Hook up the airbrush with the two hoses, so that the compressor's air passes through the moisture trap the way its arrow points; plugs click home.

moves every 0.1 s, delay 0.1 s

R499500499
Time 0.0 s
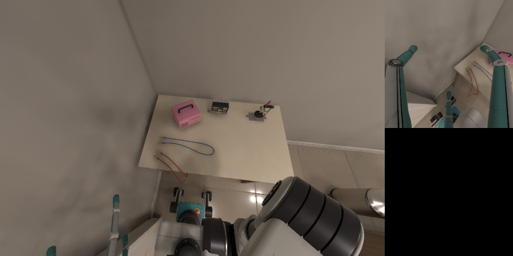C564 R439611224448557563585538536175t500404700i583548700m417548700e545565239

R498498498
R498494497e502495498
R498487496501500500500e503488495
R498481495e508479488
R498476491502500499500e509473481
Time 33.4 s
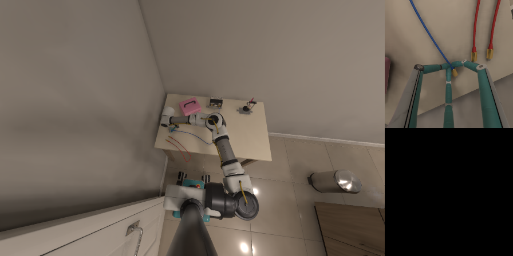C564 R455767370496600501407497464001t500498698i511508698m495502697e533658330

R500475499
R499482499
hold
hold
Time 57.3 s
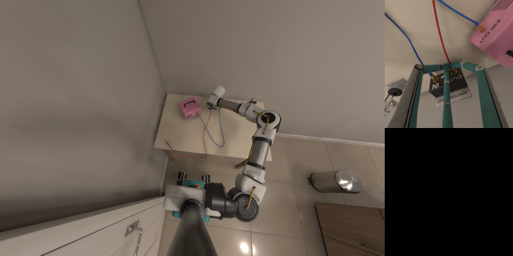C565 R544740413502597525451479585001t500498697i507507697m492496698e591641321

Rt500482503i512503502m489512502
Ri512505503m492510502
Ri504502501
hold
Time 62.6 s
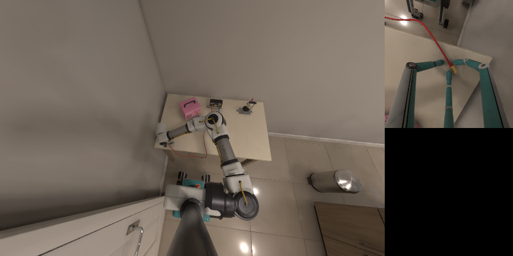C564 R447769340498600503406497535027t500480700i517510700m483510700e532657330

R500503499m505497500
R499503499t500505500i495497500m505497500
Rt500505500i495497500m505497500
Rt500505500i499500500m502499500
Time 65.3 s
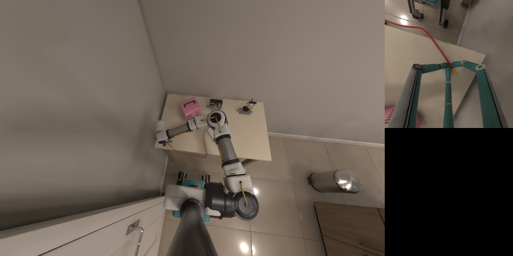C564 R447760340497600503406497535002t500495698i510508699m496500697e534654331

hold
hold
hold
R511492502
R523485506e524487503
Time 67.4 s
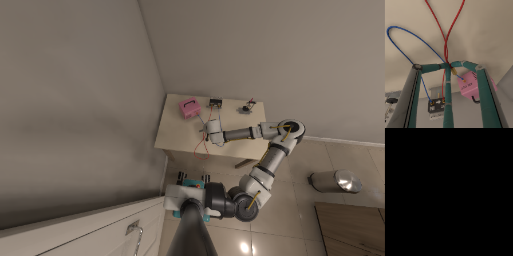C564 R532741360494594535428472564002t500495698i510508699m495500697e618639304

R563495514506512498500e538517460
R563496514507511498500e533513460
R563496515507511498500e532516459
R563496515505511498500e527520461
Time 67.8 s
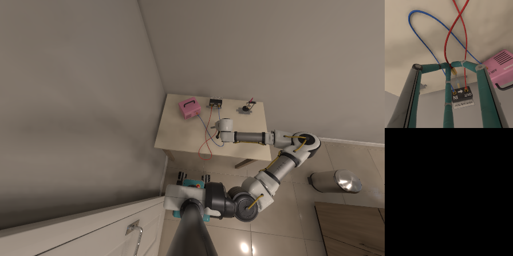C564 R555740367501591542437468571002t500495698i510508699m496500697e630645290

R563497516502510498500e521513466
R563496519498510498500
R563496521492509500500
R562496523488508502500t500515494i478485490m518492492
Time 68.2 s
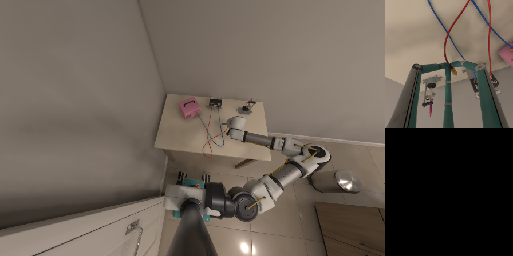C564 R579739373508591542446469578002t500495698i510508699m496500697e635648281

R562496525486507504500t500517493i475483488m521490490
R561496526485506505500t500520492i472482486m524488488
R560497528486505505500t500521491i470481485m525488487e488492520
R559497531488504505500
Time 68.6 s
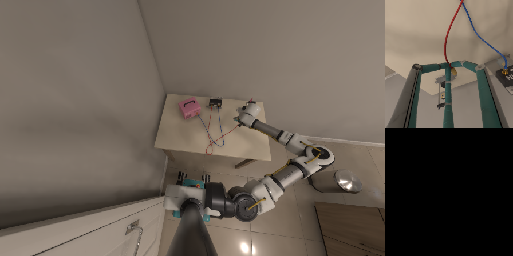C564 R602739382506597524455481587002t500495698i509507699m496500697e633645284

R556498536491502504500
R551500539494501502500
R536500536497500501500t500518492i474483487m523489489
R520500527t500516494i477484489m520491491
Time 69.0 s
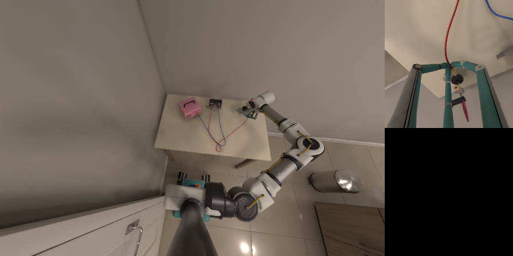C564 R621740394501599513458489590001t500495698i509508699m495500697e625647296

R507499515t500519492i474482487m523490489
Rt500514495i479486491m517493493
Ri479486490
R499498499501500499500
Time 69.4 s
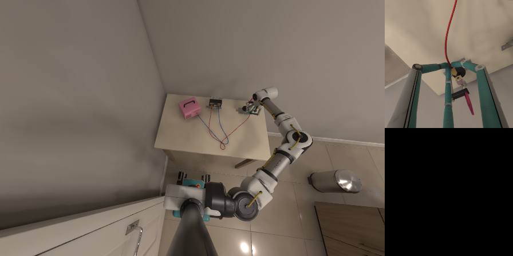C564 R625740400501599512458489590002t500495698i509508699m495500697e622648300

hold
hold
hold
hold
hold
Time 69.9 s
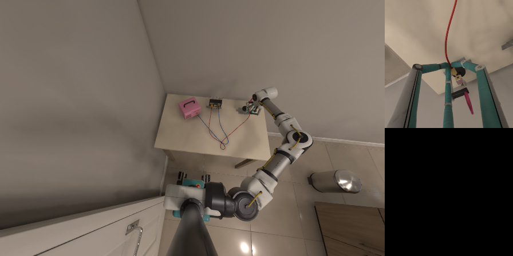C564 R625740400501599513457489590002t500495698i509508699m495500697e622648300

R499498498
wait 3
R499498502498498500500
R499499506497496501500
R499499508497496501500
R499499508
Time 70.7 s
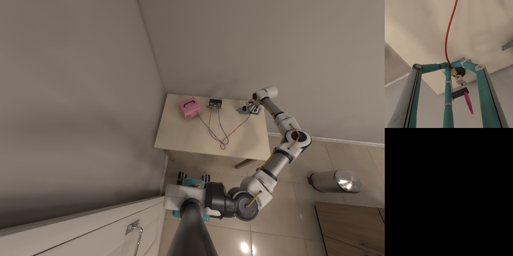C564 R625740401500599511455491589002t500495698i509508699m495500697e619649303

R498497508
R498497508
R497498509t500515494e486501512
R498498510t500518492i476484488m520492490e486502512
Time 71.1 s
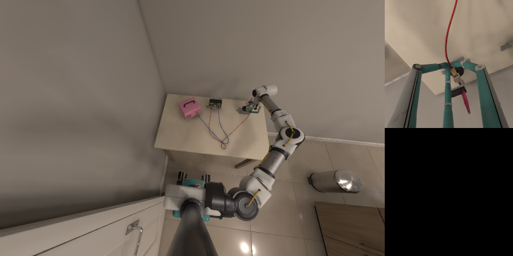C564 R625740404500600509454492588002t500493699i509507699m496499697e615650307

R498497511t500521491i473483486m523491489
R498497512t500525489i470483484m525491487
R498497514m525492488
R497497515
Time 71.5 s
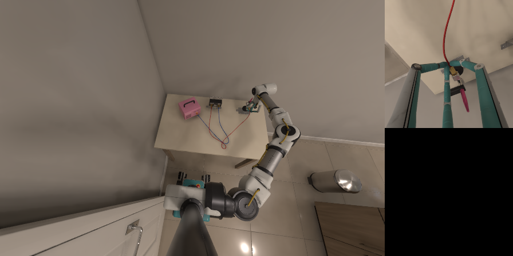C564 R625739407500600508454492588005t500490699i510502699m497495695e612650311

hold
Ri469487485
hold
hold
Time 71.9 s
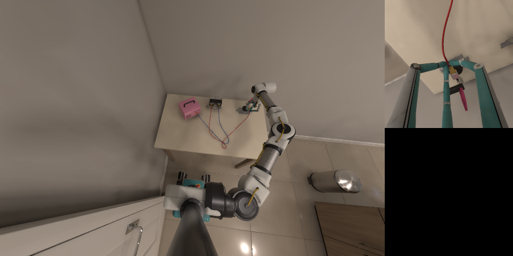C564 R625740409500600508454493589007t500489699i510501698m497493695e610651313

hold
R498497502
R498498495
R498498491
R498498489
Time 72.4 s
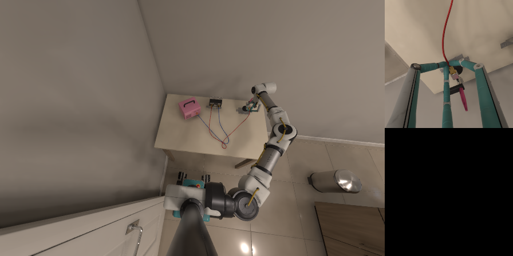C564 R625740407500600509454492588004t500491699i509503699m496495696e613650309

hold
R498497494t500517493i479487490m518494493
Ri479485489m519493492
Rt500519492i476483487m522491490
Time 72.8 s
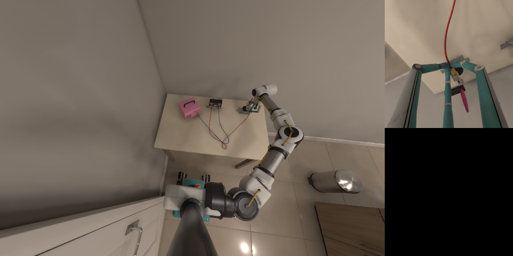C564 R625739405500599510454491588001t500494698i508508699m495500697e616649306

Rt500521491i473481485m525489487
hold
Rt500512494i481486490m517493492
Rt500497499i498495497m501503499
Rt500486502i509501501m489509502
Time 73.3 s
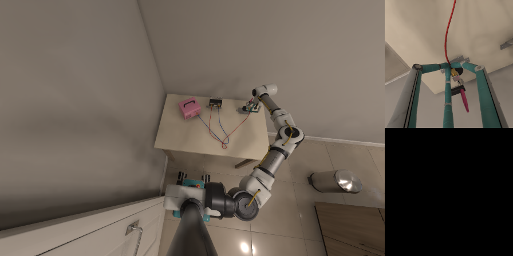C564 R625739404500599510454491588002t500494697i507508698m494500697e616649306

Rt500484502i512503501m488510502
R499499498t500488502i513505502m488510502
Rt500497500i505502500
Ri500501500m498501500
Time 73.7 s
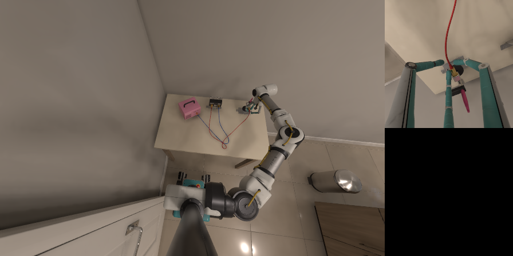C564 R625739404500600510454491588031t500479699i520511700m481511699e616649306

Ri498500500m501499500
R498498497
R498497496
R498496494
R499493492
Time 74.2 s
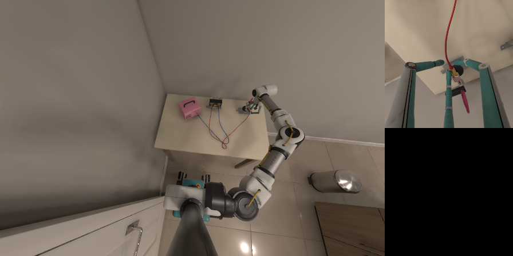C564 R625739404500600510454491588029t500479699i518511700m482511699e617648305

R499488491
R498483490t500497500i503501500m497502500
R496478486502500499500t500491500i508504500m492504500e512486485
R496474480504500497500t500490500i509505500m491505500e520483473
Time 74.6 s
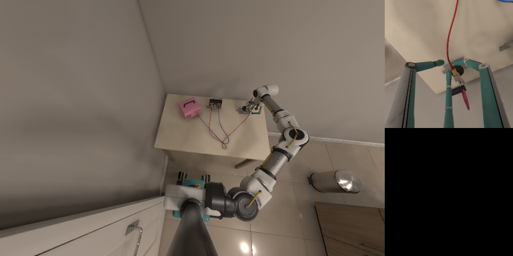C564 R624735401500599510454491588032t500478699i519511700m480511699e621645301

R495470471508501494500
R494470462513501491500
R493471457517501489500
R491473453521501487500
